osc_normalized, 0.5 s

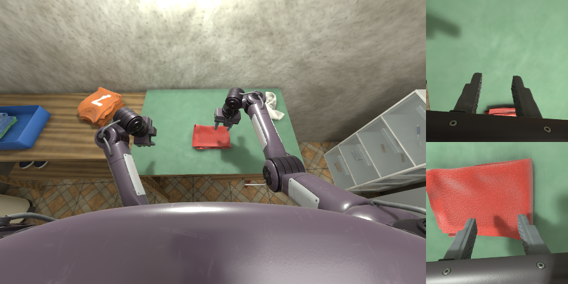R 578 -46 105, 4 19 -98, 1 -98 -19, 52. L 487 269 151, 25 0 -97, 97 3 25, 38. Base. Head 0 60. Camera 123 1 759, 50 0 -87, 0 -100 0

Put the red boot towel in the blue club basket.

[0.006, -0.239, -0.116, -0.012, 0.053, -0.001, 0.06, 0.000, -0.002, 0.001, 0.000, 0.000, 0.000, 0.32, 0.000, 0.000, 0.000, 0.000, 0.000]
